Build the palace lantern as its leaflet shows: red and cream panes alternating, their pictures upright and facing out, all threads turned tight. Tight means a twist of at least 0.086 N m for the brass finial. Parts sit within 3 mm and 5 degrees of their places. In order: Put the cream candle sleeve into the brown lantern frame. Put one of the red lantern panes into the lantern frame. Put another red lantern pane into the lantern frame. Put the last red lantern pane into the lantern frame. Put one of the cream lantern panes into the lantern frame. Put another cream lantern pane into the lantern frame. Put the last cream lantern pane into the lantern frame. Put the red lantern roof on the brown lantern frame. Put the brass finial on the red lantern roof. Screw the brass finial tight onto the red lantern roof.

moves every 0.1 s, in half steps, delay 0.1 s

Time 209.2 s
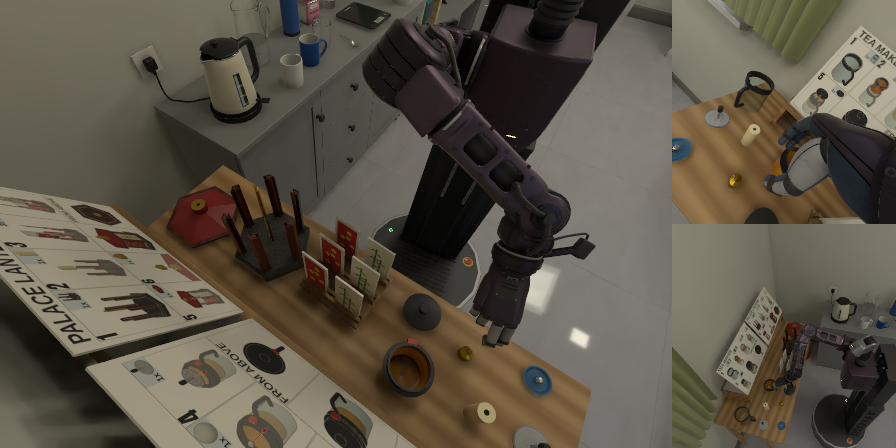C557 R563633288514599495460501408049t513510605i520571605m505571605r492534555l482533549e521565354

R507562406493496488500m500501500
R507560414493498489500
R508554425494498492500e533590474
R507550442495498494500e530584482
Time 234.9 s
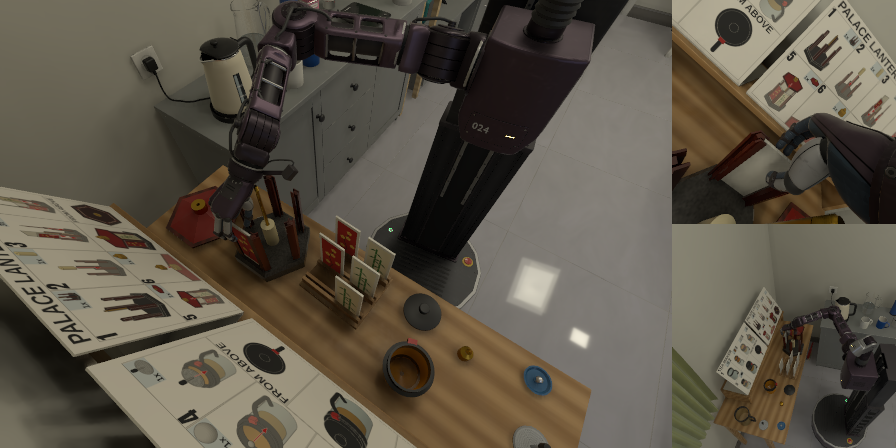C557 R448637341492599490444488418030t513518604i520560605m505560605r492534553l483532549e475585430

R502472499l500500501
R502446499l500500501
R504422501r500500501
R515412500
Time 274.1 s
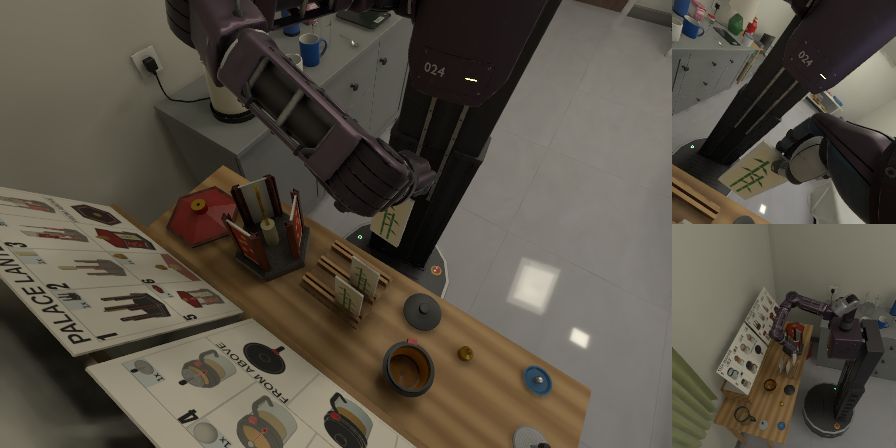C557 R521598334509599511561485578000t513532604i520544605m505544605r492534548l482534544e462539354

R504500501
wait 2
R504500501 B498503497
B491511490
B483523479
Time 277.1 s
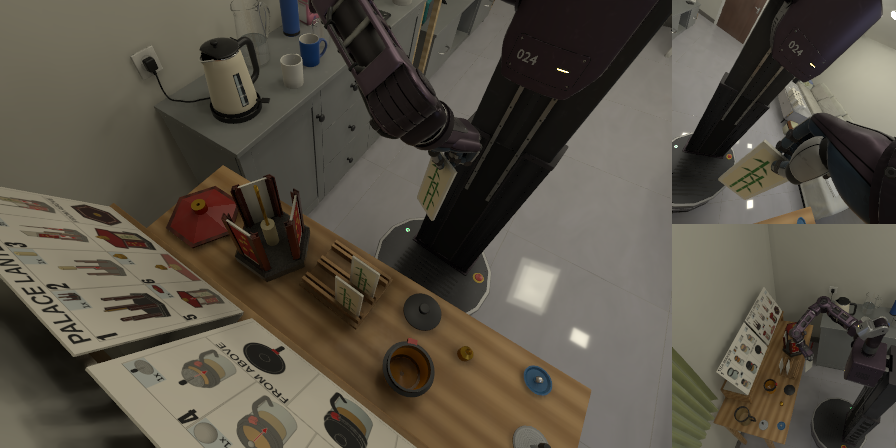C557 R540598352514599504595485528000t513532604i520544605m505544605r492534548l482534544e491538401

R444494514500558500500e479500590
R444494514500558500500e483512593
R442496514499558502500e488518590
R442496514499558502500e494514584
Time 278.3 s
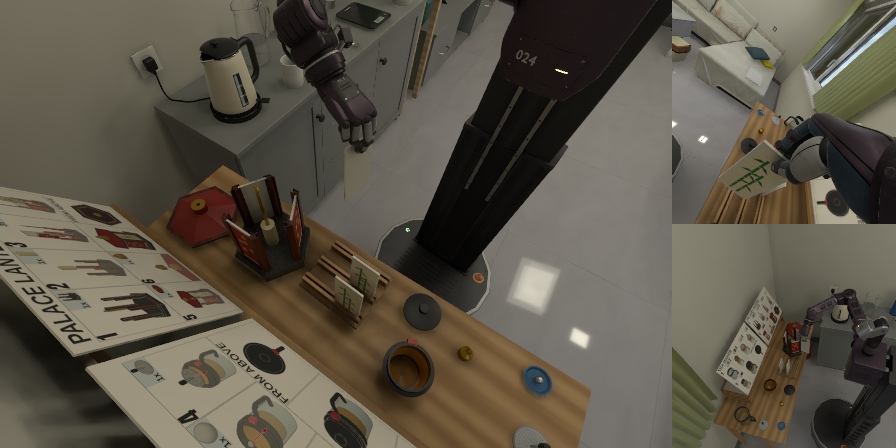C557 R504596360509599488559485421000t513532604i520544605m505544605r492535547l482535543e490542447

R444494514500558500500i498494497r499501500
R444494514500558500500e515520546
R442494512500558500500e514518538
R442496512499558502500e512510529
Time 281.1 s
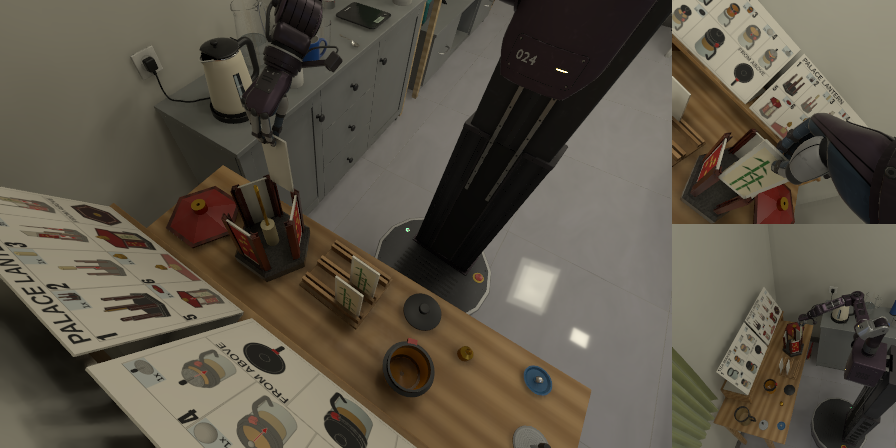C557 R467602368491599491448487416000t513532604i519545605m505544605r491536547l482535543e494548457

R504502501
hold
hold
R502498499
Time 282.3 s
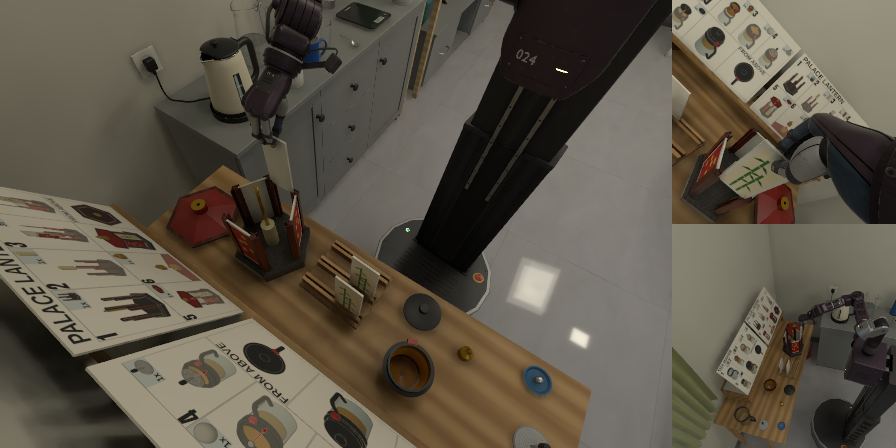C557 R467602368491599491448487416000t513532604i519545605m505544605r491536547l482535543e494548457

R504530499t500513495
R504552501500498500500
R502568501
R502580501
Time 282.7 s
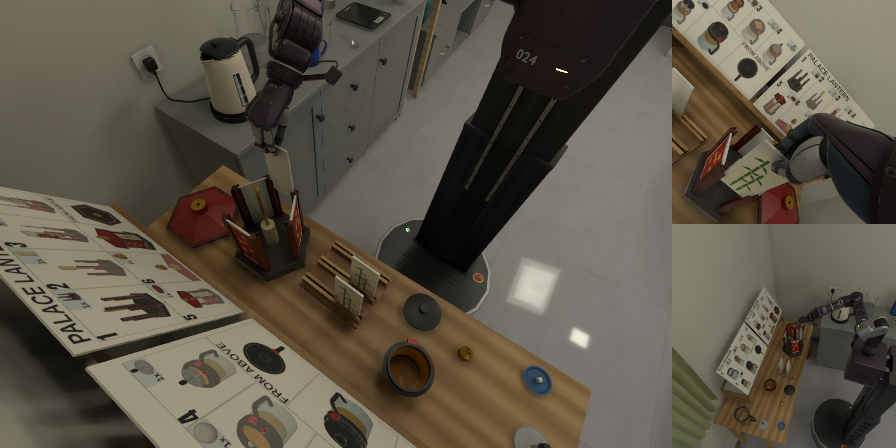C557 R467611368491599491448487415000t512532604i519545605m505544605r491536547l482535543e493550455

R502582499e489518474
R502584499e490520470
R502580499
R504568501
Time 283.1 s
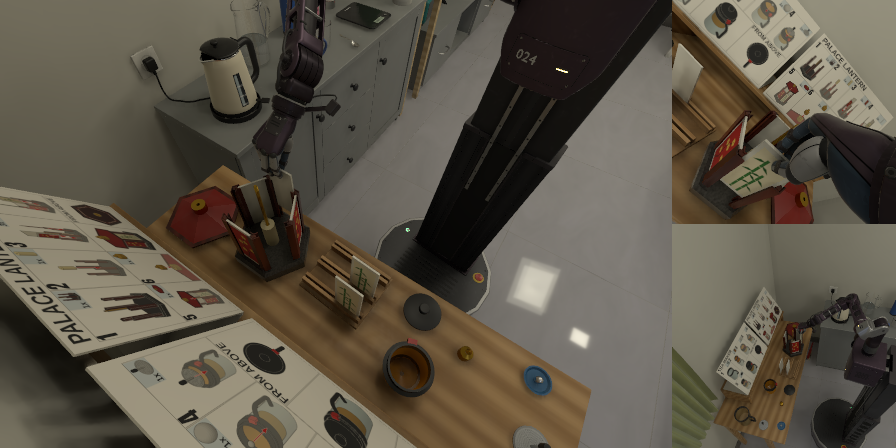C557 R467628368491599491448488415000t512532604i519545605m505544605r491536547l482535543e491554450

R502550501
R502534499
R502524499
R502512501
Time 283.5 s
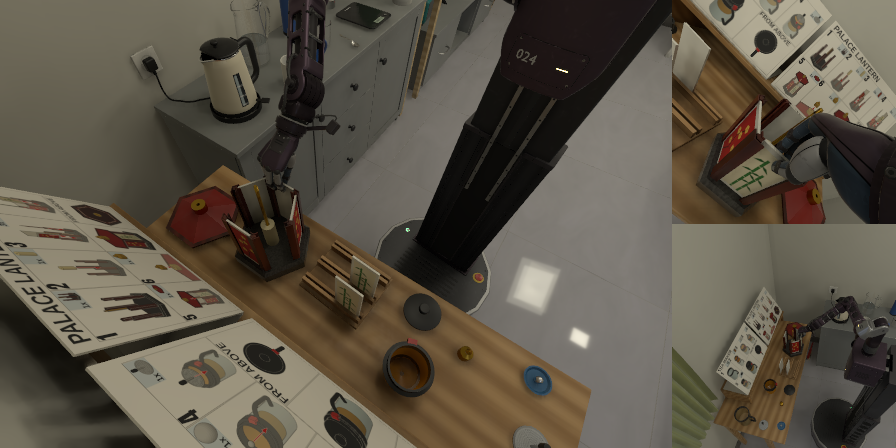C557 R467637368491599491448487415000t512532604i519545605m505544605r491536547l482535543e490558447

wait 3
Rt500507498i500497499m500497498
Rt499500500i500499500m500499500
Rt500498500i500502500m500502500
Rt500496500i500504500m500504500
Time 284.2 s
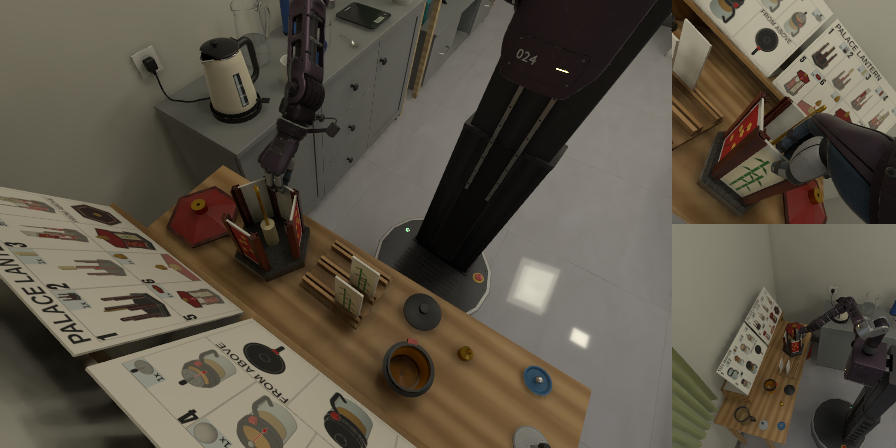C557 R467637368491599491448487415003t512530604i520545605m505545606r491536547l482535543e490559447

Rt500490500i501511500m500514500r500500501l500500501
Rt500488500i500514500m500515500r501497503l501498503
R502500499t500492500i500510500m500511500r500498505l500499503
Rr500499503l501498503
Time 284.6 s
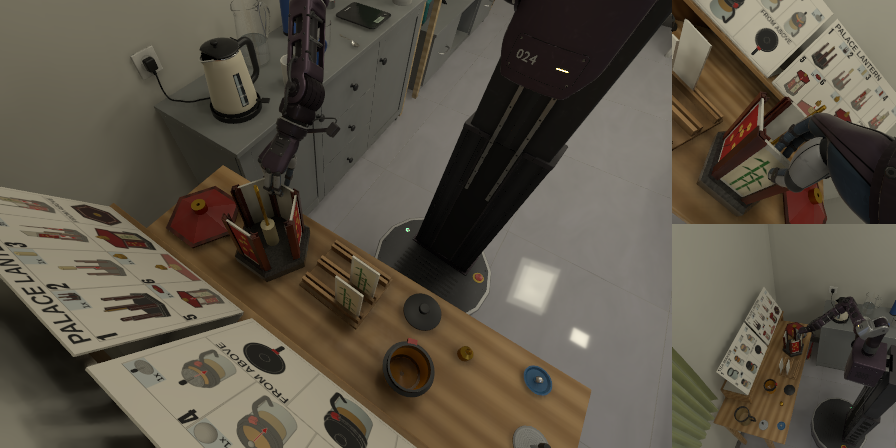C557 R467637368491599491448487415027t512520604i520559605m505559606r492533550l482534545e490559447

Rr500500502l500499504
Rr500500502
R502498499
Rr500500502l501500501
R502486499r500500502l501500501
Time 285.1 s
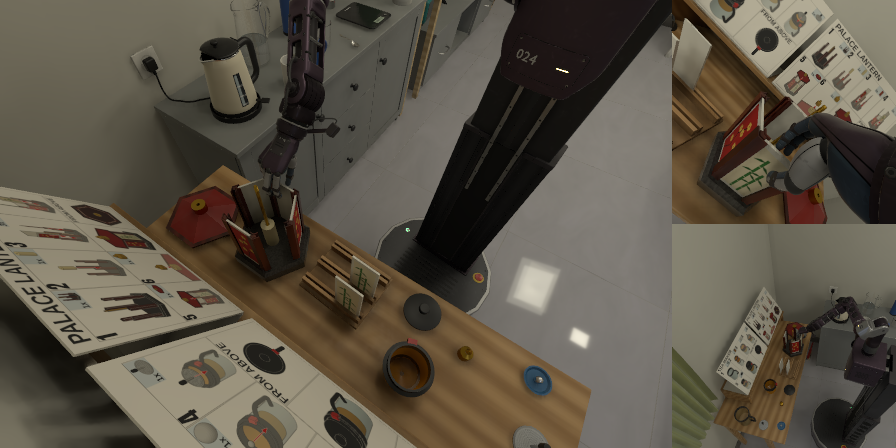C557 R467637368491599491448487415029t512519604i520560605m505561606r492534553l482533549e490559447

R502468499
R511452491r500500501
R526442476500502500500
R547448454498504499500
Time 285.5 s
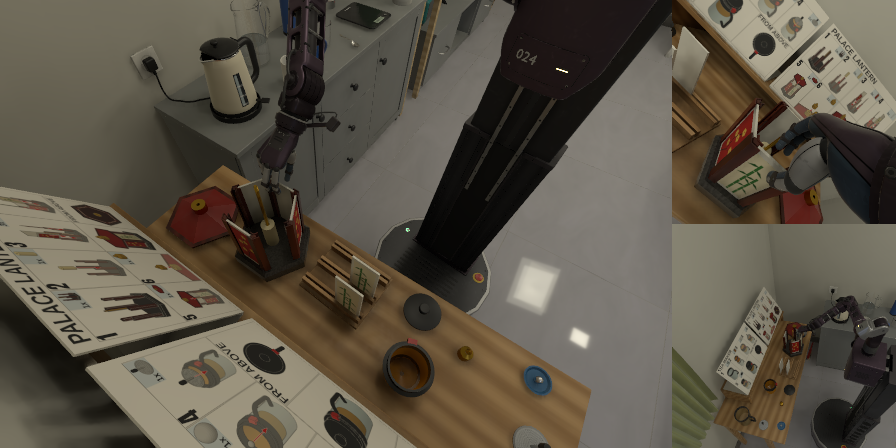C557 R468631367491599491448487415029t512519604i520560605m505561606r492533555l482533550e490555448

R568466433498504499500e486494450
R578488421500506500500e481500430
R581496416498506499500e483510416
R583500416498506499500e488516407
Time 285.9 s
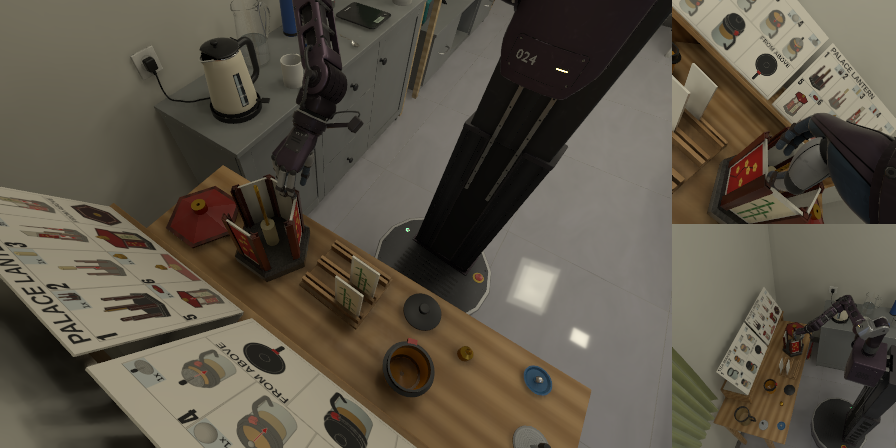C557 R481625354491599490445487418029t512519604i520560605m505561606r492533555l482533550e487555436

R585498419498504499500e494514400
R583498418498504499500
R583502418498506499500
R580508422
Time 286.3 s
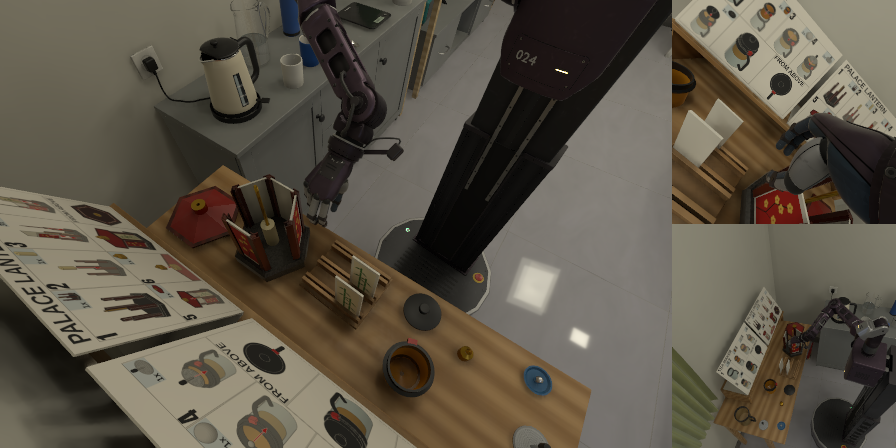C557 R497625338491599489442486420029t512519604i520560605m505561606r492533555l482533550e487559415

R571516429498504499500e522524404
R558526444498504499500
R542538463
R525536478
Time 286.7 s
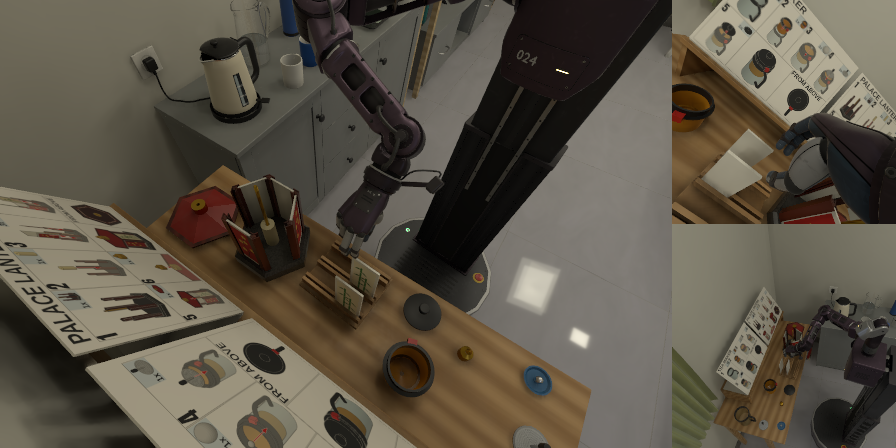C557 R510629325491599489439486422029t512519604i520560605m505561606r492533555l482533550e492565399

R511524491
hold
hold
hold
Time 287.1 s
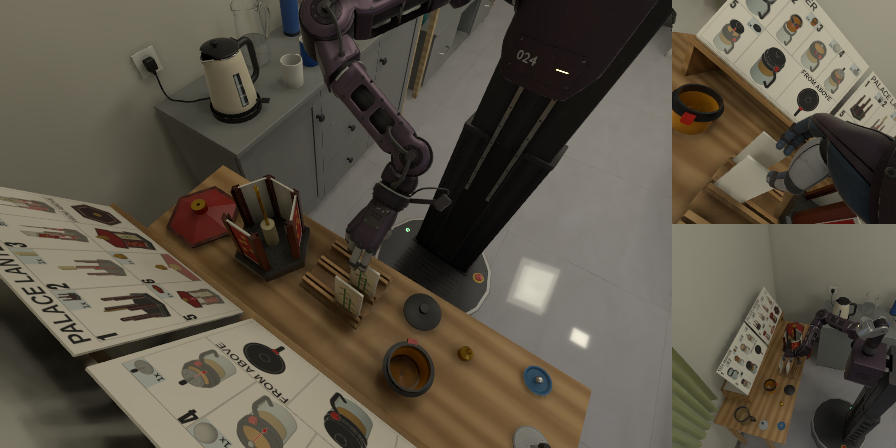C557 R512633323491599488439485422029t512519604i520560605m505561606r492533555l482533550e493567397

hold
R504512501t501505500i500496500m501494499
R503526503
R503536503i500496500m500495500
R503536503t500501500i500499500m500499500
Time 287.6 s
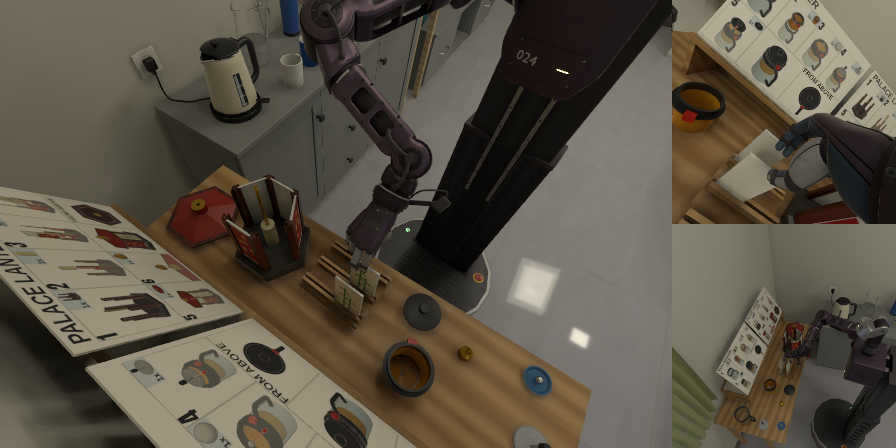C557 R512636323491599488439485422021t513523604i520556605m506556605r492533555l482533550e494570398

R504534501t500505499i500498500m500498500r500500499l500500499e509518492
R504528501t500501500i500499500m500499500r500500501l500501500
R502516501t500506499i499497500m500496499r500501499l500500499
Rt500501500i500499500m500499500r500500501l500500501
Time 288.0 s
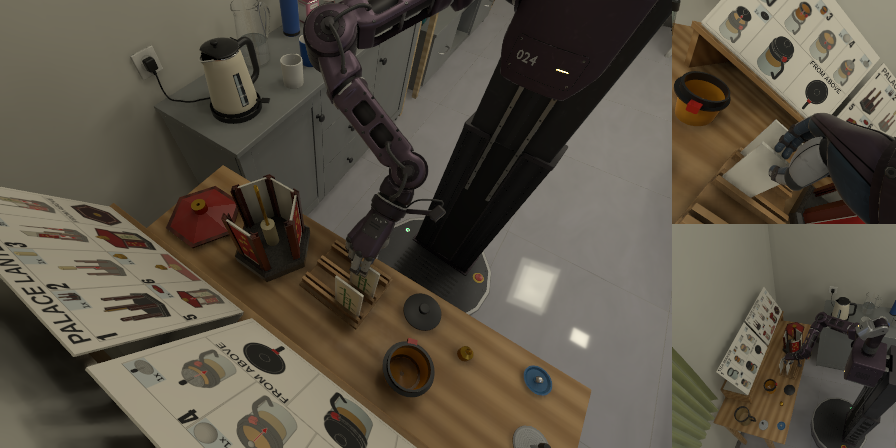C557 R512643323491599488440485422016t513526604i520554605m505554605r492533555l482533550e495573397

Rt500506499i500497499m500497499r500500499l500500499
Rt500497501i500501500m500502501r500500501l500500501
hold
Rt500501501i500497501m500496501
Rt500504500i500496500m500495500
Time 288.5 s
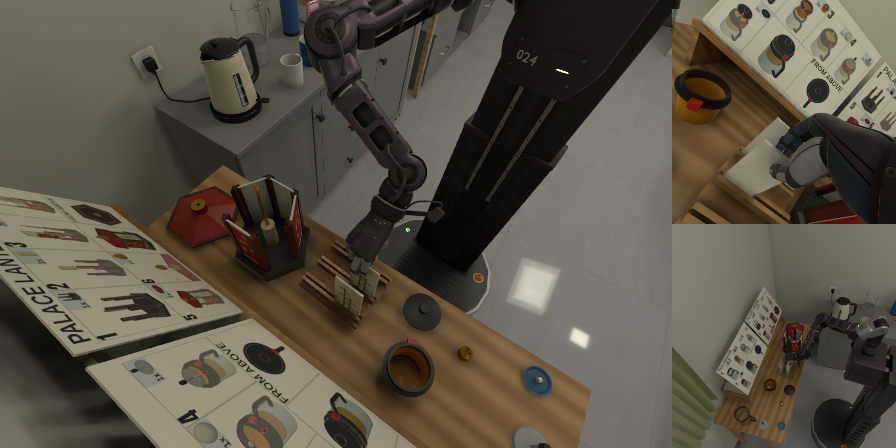C557 R512643324491599488439485422015t513526604i520554605m505553605r492534555l482533550e495573397

Rt500505500i500495500m500494500
Rt500505500i500495500m500494500
Rt500504500i500495500m500494500
Rt500505500i500494500m500495499
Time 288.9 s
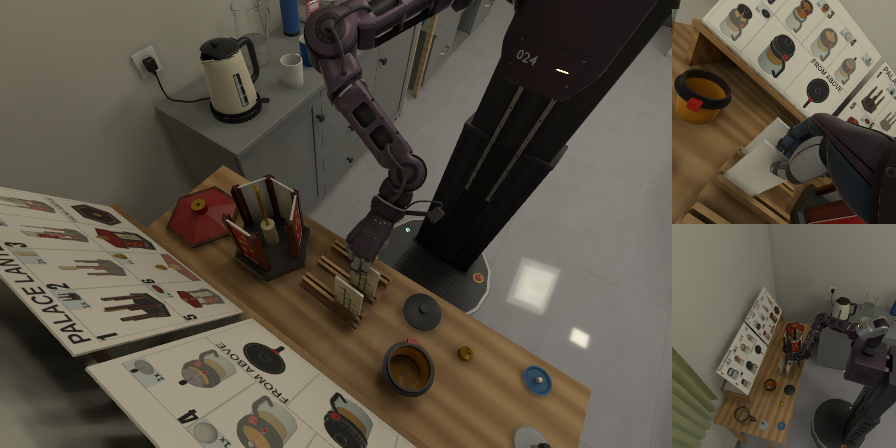C557 R512643324491599488439485422003t513531605i520547606m506546606r492534556l482533550e495573397

Rt500503499i500498499m500497498
Rt501509496i499497498m499496497r500500499l500500499
Rt501514494i499496497m499494496r500500497l501500498
Rt501515494i499494497m499493496
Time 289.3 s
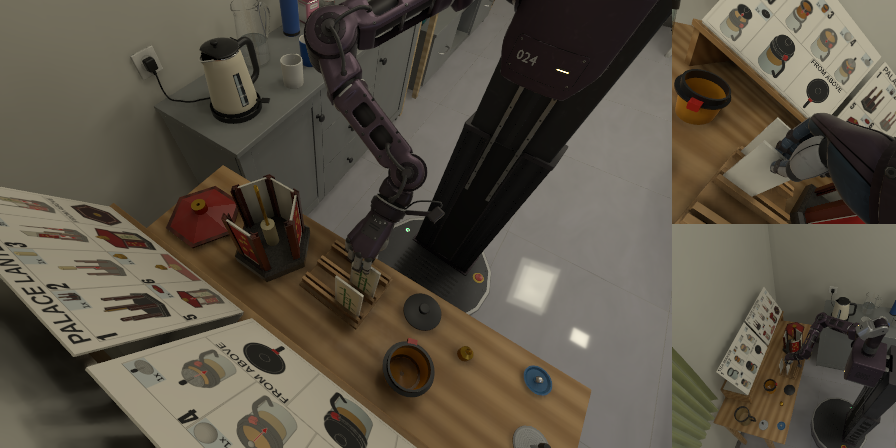C557 R512643324491599488439485422000t513532604i520545605m505545605r492534555l482533550e495573397

R502488499l501500498
R502468499r500500498l500500498
R502440501i498494498r500500498l500500498
R504412501e486448506
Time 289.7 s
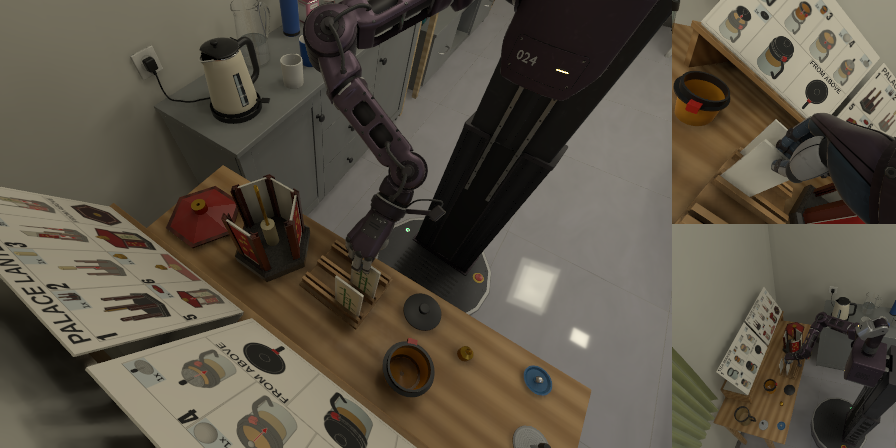C557 R512639323491599488439485422000t513533604i520545605m505545605r492534552l482533547e494570398

R504392499r500500498l500500498e483432507
R502384499e485424508
R496386501500504500500e489418507
R484386506500508500500r500501498l500501498
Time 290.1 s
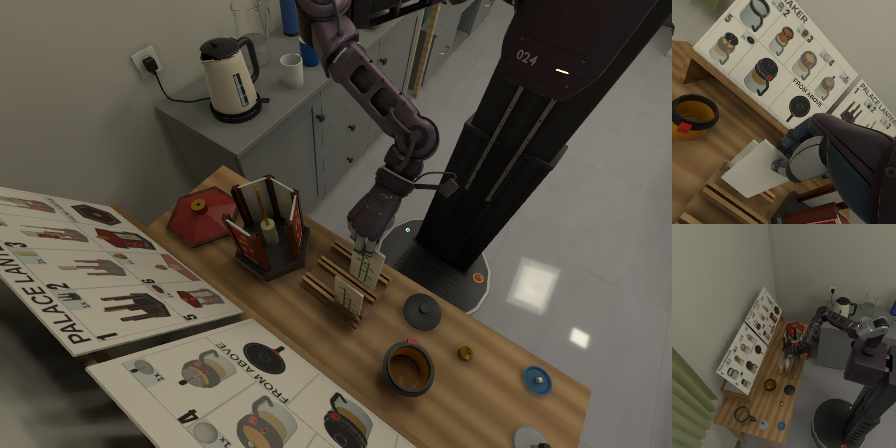C557 R512619323491599488439485422000t513533604i520545605m505545605r492534550l482533545e491556399

R461396511502516501500e496394520
R435414516502524501500e501396523
R413432520500532500500e504416528
R401456523500538500500r499501499l500501499e498460535
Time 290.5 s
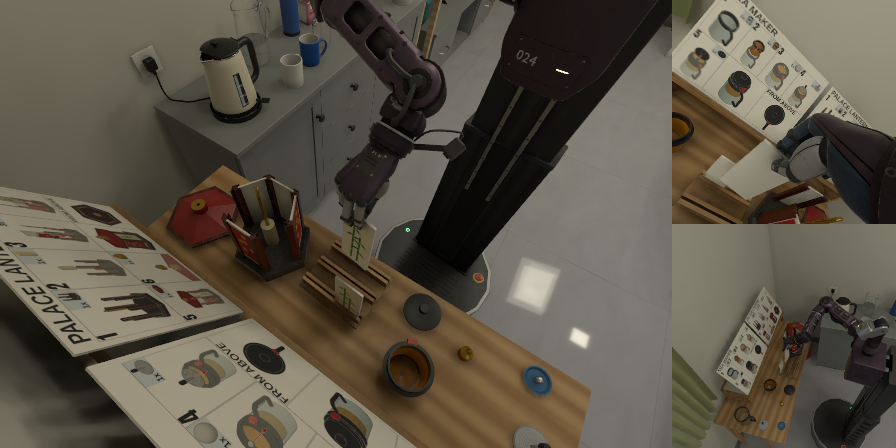C557 R502600326490599489430485430000t513533604i520545605m505545605r492534548l482534543e490538404

R394472525500540500500e495486530
R390482526502540501500e495496524
R391484524501540502500
R393484524501540502500
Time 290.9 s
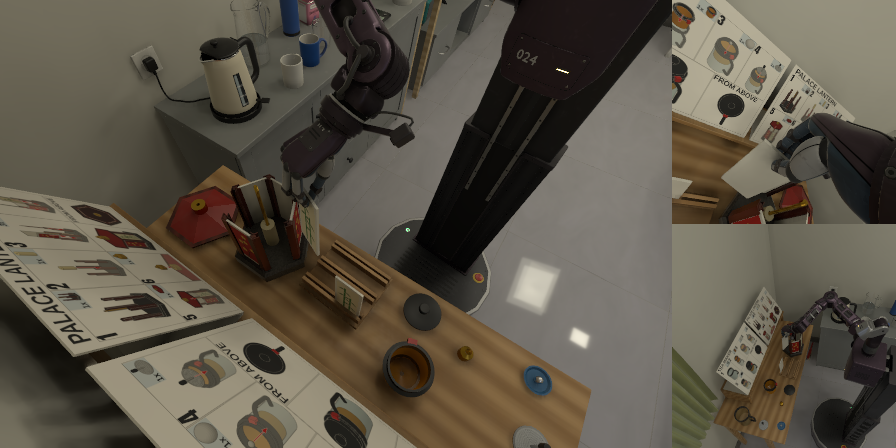C557 R480594331488599493414486451000t513533604i520545605m505545605r491535547l482535543e489536409

R392484526499540502500
R393484531499540502500e499502504
R399484543499540502500e501490502
R409484559499540502500e502482509
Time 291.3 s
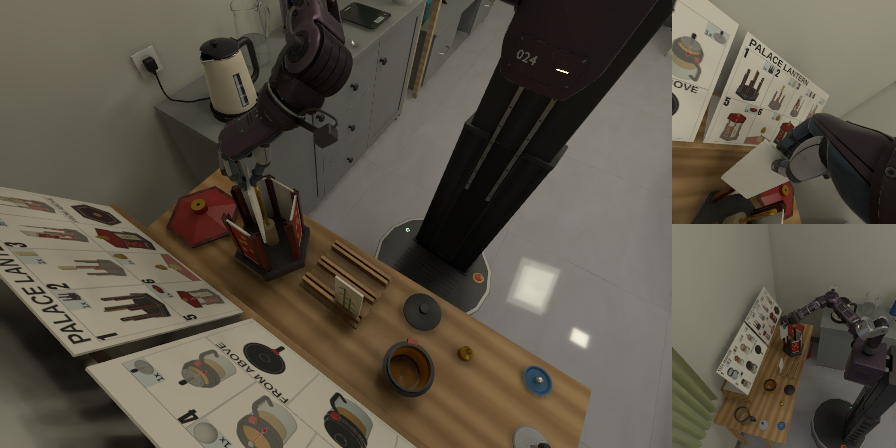C557 R458592336486599497404486477000t513533604i520545605m505545605r491535547l482535543e489536410

R424488573499538502500e498490527
R441500585499534502500e494502536
R461518574501526502500
R476536551501516502500
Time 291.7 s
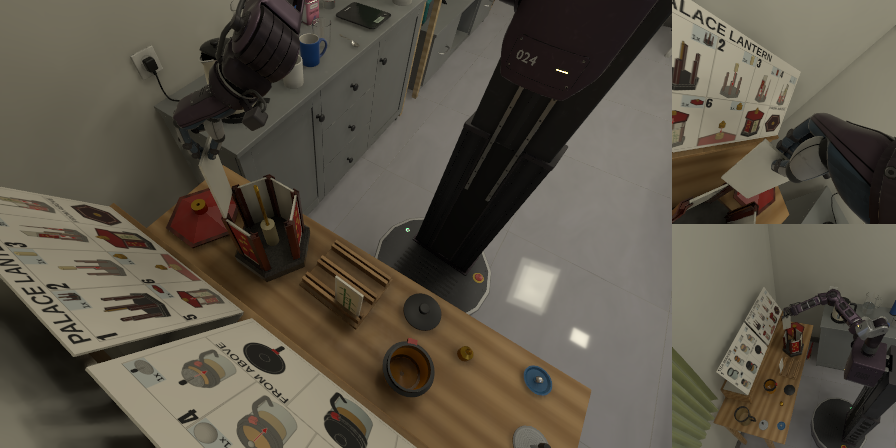C557 R443591351485599500401485501000t513533604i520545605m505545605r491535547l482535543e488535417

R491540524500508500500
R500526508
hold
hold
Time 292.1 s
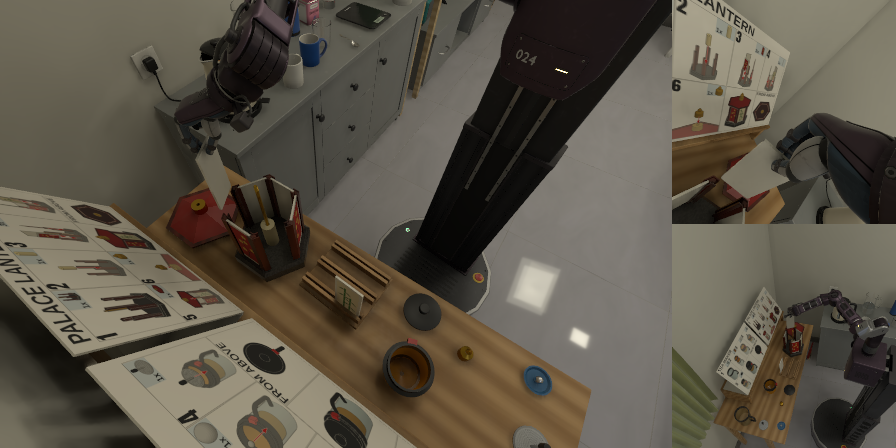C557 R440597356485599501401485507000t513533604i520545605m505545605r491535547l482535543e488538418

R504498499
hold
hold
R502500499500498500500
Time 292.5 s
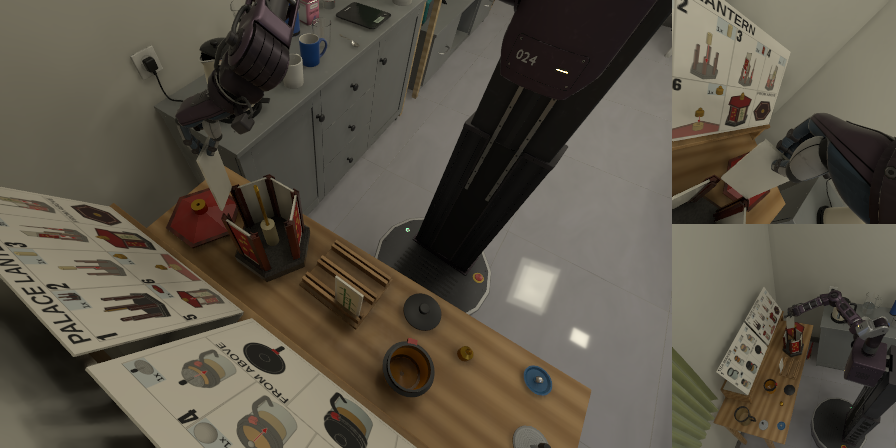C557 R441597356485599501401485507000t513533604i520545605m505545605r491535547l482535543e488538418

R504504499501496498500
R504506501499496496500
R504506501499496496500
R502504501
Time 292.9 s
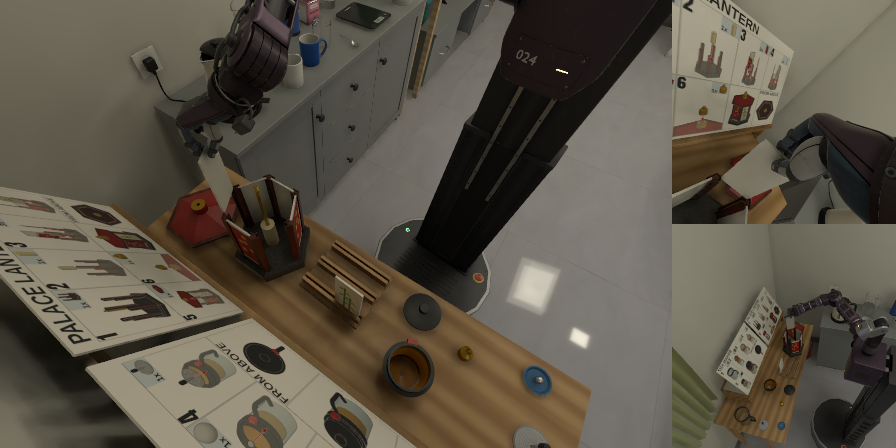C557 R441599356487599500401487504000t513533604i520545605m505545605r491535547l482535543e488539418

R502504499
R504506499
R504508499
R504510501
